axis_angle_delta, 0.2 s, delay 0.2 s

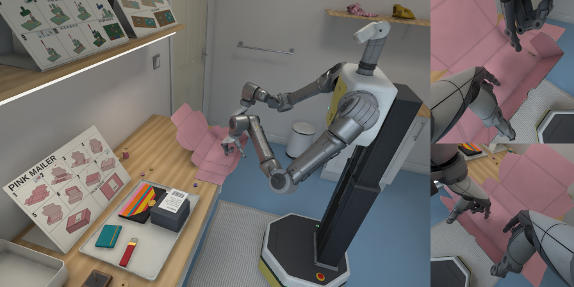R 536 -61 117, -41 7 -91, 88 29 -38, 57, tips 11 1 133, 16 101 135, 7 47 80, -11 44 71. L 537 66 43, -42 -4 -91, -86 34 38, 74, tips 9 10 133, 16 -113 134, 7 -47 80, -11 -44 71. Base. Camera 378 1204 851, 20 -81 -55, -96 -28 7

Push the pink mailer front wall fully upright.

right position: -0.1 0.0 0.0; gripper: 5.7; thumb: 0.0 0.0 0.0; index: 0.0 0.0 -0.1; middle: 0.0 0.0 0.0; ring: -0.1 0.0 0.0
left position: 0.0 0.1 -1.0; rotation: 0.05 -0.75 0.66 0.4; gripper: 7.4; thumb: 0.0 0.0 0.0; index: 0.0 0.0 0.0; middle: 0.0 0.0 0.0; ring: 0.0 0.0 -0.1
base: 0.0 0.0 0.0
